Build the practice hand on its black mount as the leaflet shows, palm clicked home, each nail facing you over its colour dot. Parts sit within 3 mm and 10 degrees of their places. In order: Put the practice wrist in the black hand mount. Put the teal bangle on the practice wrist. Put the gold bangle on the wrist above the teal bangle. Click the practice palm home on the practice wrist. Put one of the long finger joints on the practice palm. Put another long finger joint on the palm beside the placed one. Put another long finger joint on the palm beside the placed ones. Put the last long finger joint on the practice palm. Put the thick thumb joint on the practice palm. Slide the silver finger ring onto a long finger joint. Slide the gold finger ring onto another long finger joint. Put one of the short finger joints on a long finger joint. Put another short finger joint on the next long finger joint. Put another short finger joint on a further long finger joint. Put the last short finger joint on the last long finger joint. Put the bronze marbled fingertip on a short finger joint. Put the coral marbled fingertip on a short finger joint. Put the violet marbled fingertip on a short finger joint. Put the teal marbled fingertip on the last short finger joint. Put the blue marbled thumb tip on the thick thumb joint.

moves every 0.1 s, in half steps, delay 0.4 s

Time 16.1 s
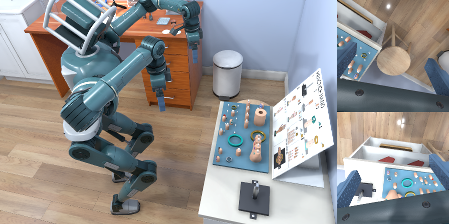C545 R477673440500600499488501599110e428631386 L511686528500600500489500599110e464642585

hold
R500496500 L500496500
R500486500e500486500 L500486500e500486500
R500472500e500470500 L500472500e500470500
R500460500e500460500 L500458500e500460500
R500450500e499456503 L500450500e499456498
R500450500e499456503 L500450500e499456498
R500458500e500458500 L500458500e500460500
R500458500e500458500 L500460500e500458500
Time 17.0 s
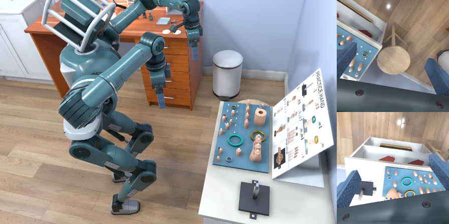C545 R477668440500600499488501599110e428628386 L511681528500600500489500599110e464639585

R500458500e500458500 L500460500e500458500
R500462500e500460500 L500460500e500460500
R500462500e500460500 L500460500e500460500
R500460500e500460500 L500460500e500460500
R500460500e500460500 L500460500e500460500
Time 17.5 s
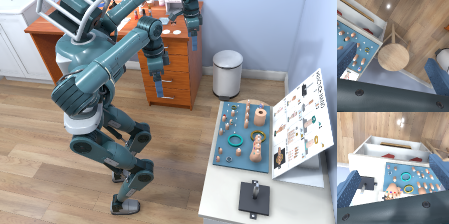C545 R477655440500600499488501599110e428616386 L511668528500600501489500599110e464627584

R500462500e500462500 L500464500e500462500
R500468500e501464497 L500468500e501464502
R500478500e503470496 L500478500e502470503
hold
hold
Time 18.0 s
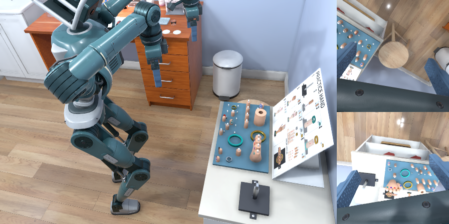C545 R477644440500600499488501599110e428605386 L511657528500600500489500599110e464616584

hold
hold
hold
B500500499
B502499495
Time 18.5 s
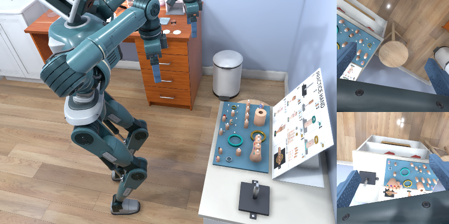C545 R477641440500600499488501599110e428599386 L511654528500600501489499599110e464610585

B505496486
B508493477
B510491468
B513489459
B515487451
B517485444
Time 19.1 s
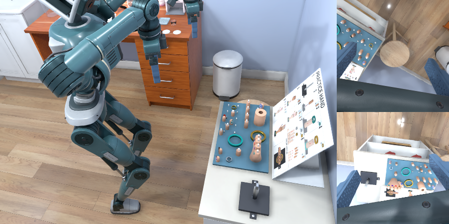C545 R477640439500600499490501599110e427599384 L512653526500600500490500600110e467610583

B519483438
B521481433
B522480428
B523479424
B524479422
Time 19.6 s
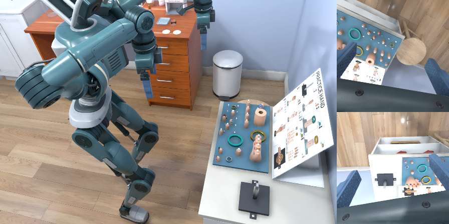C545 R473640419500600499507501600110e415599375 L523653500500600500507500600110e487610564

B524478421
B524477420
B524478422
B524479424
B523480426
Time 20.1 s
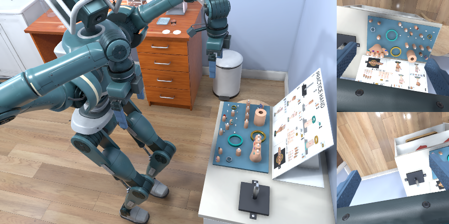C545 R460640390500600500534501594110e392599363 L530653453500600500535499594110e513610525

B521481431
B520482436
B518484441
B516486448
B514488456
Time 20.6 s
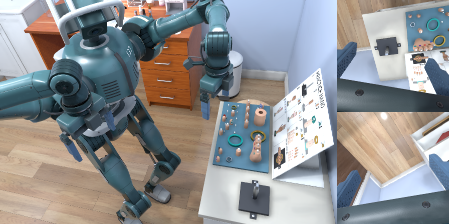C545 R438640363499600500560501580110e364599358 L523653403500600500561499579110e528610476

B511490464
B509493472
B506495481
B503498491
hold
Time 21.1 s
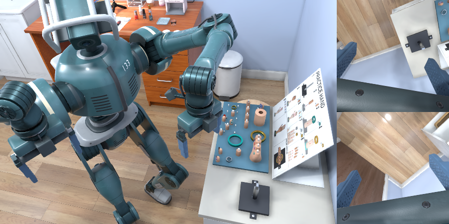C545 R417640349499600500576500565110e344599360 L509653370501600500576499564110e530610440

hold
hold
hold
hold
hold
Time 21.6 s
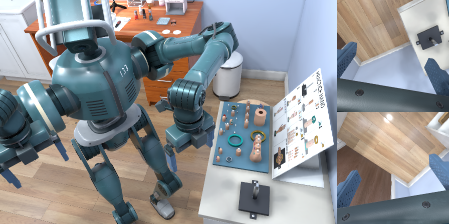C545 R410640346499600500580501560110e339599361 L504653361501600500580499560110e529610430

L502500503500500500460
L512502516500496500460
L524508535500492500460
L541520557500486500467
L553534573500482500500
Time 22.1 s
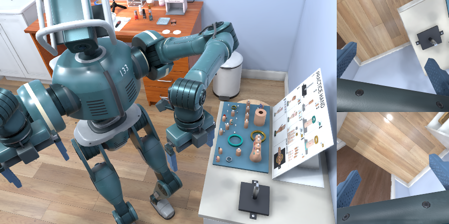C545 R411640346499600500580501560110e339599361 L504653361501600500580500560110e529610430

L554542580500482500500
L555546581500482500500e545520587
L554546580501482502500
L554546580501482502500
L556548579502482499500
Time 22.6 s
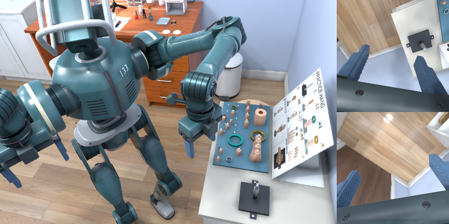C545 R411640346499600500580501560110e339599361 L512658373501600500574500567068e538612442

L556550579502480499500
L554550580502480499500
L553550578500482500500e505536587
L555550577500482500500
L555550577500482500500
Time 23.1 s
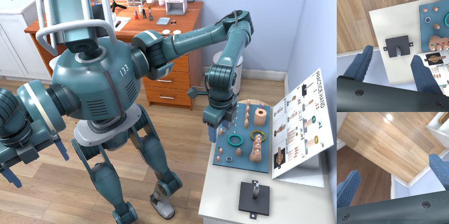C545 R411640346499600500580501560110e339599361 L527671395500600499561500579062e549620467

L553552578503482501500
L553550578502480499500
L553552578502480499500
L555552577500482500500
L555552577500482500500
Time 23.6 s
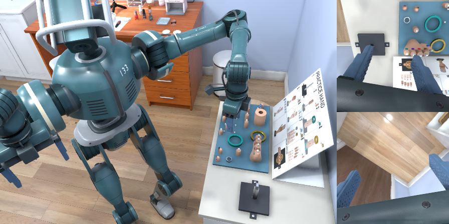C545 R411640346499600500580501560110e339599361 L542685417500600499546501589062e550632492

L553552578502482499500
L553554578502480499500
L554554575500480500500
L554554575499482498500e467522539
L552554576499482498500e472520532
